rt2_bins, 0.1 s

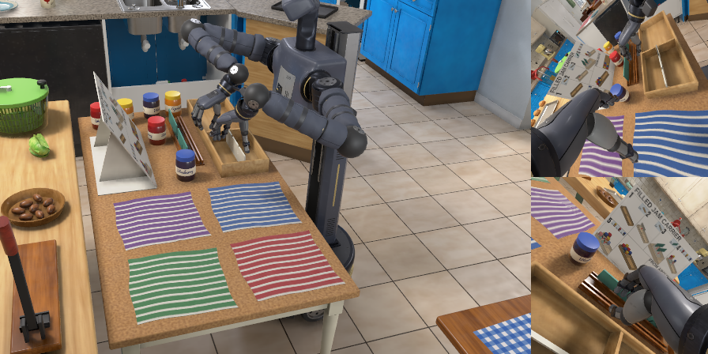R 433 6 118, 12 -2 -99, 99 4 12, 24, tips 16 27 124, 21 66 125, 3 66 125, -12 67 122, -27 69 109. L 450 320 212, 0 0 -100, -35 94 0, 96, tips 15 12 123, 21 -106 124, 4 -106 125, -13 -107 122, -28 -104 102. Base. Camera 1034 1752 1035, -37 -77 -52, -91 41 5

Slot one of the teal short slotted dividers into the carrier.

0 139 121 128 129 128 129 190 128 128 128 128 128 128 128 128 128 128 128 128 128 128 128 128 128 128 128 128 128 0 128 128 128 128 128 128 128 128 128 128 128 128 128 128 128 128 128 128
